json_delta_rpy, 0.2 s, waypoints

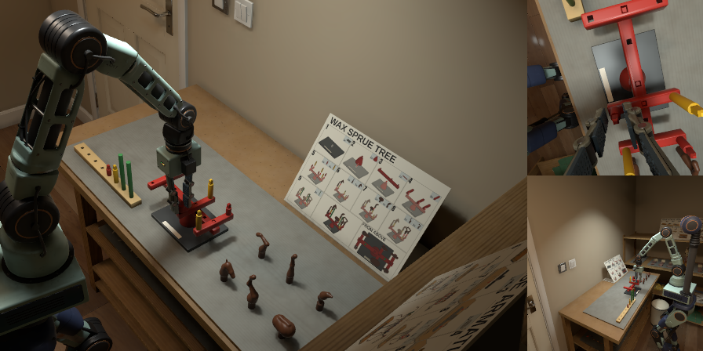R 408 78 140, 1 -1 -100, 99 17 1, 27. Base. Camera -68 -945 1164, 45 63 -63, 85 -53 8

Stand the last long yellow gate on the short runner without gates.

{"arm": {"position": {"x": 0.0, "y": 0.0, "z": 9.0}, "rotation": {"roll": 0.1, "pitch": 0.0, "yaw": 0.1}}, "base": {"forward": 0.0, "left": 0.3, "turn_left": 0.0}}
